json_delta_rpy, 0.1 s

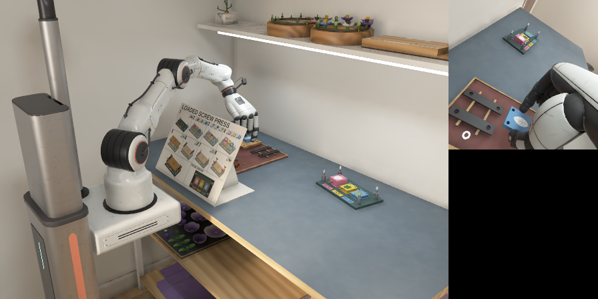R 735 194 106, 10 -2 -99, -6 -100 2, 20, tips 22 37 176, 21 96 178, 9 61 92, -14 59 82, -31 58 74. Base. Camera -477 -1168 799, 57 72 -38, 78 -62 -1

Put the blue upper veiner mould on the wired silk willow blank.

{"arm": {"position": {"x": 2.8, "y": -23.2, "z": 0.6}, "rotation": {"roll": -0.1, "pitch": 0.1, "yaw": -0.4}, "grip": 0.04, "middle": {"middle_x": 0.0, "middle_y": 1.5, "middle_z": -1.3}}}
